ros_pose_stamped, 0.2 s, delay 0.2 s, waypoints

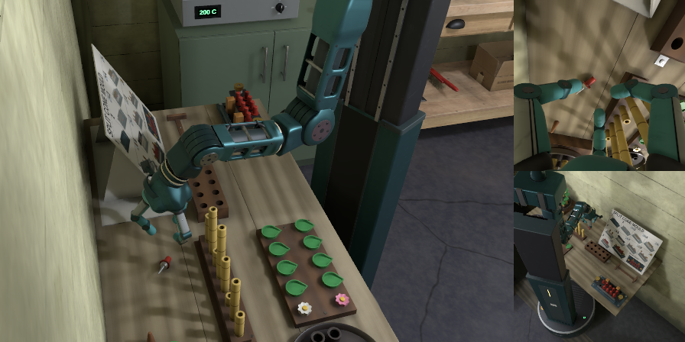R 449 -109 905, -1 0 -100, -78 62 0, 46, tips 0 -38 145, 23 13 136, -26 15 137. Base. Camera 910 544 1741, -57 -51 -64, -70 71 6
pose: {position: {x: 0.4493, y: -0.1092, z: 0.9045}, orientation: {x: 0.433, y: -0.901, z: 0.001, w: 0.003}}
gripper: {position: 0.0464}
thumb: {thumb_x: 0.0000, thumb_y: -0.0381, thumb_z: 0.1449}
index: {index_x: 0.0231, index_y: 0.0133, index_z: 0.1365}
middle: {middle_x: -0.0258, middle_y: 0.0149, middle_z: 0.1373}
base: {forward: 0.0000, left: 0.0000, turn_left: 0.000}

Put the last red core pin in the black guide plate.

pose: {position: {x: 0.4627, y: -0.1048, z: 0.8550}, orientation: {x: 0.508, y: -0.861, z: -0.002, w: -0.002}}
gripper: {position: 0.0333}
thumb: {thumb_x: 0.0000, thumb_y: -0.0254, thumb_z: 0.1369}
index: {index_x: 0.0210, index_y: 0.0118, index_z: 0.1366}
middle: {middle_x: -0.0215, middle_y: 0.0121, middle_z: 0.1361}
base: {forward: -0.0003, left: 0.0000, turn_left: -0.001}
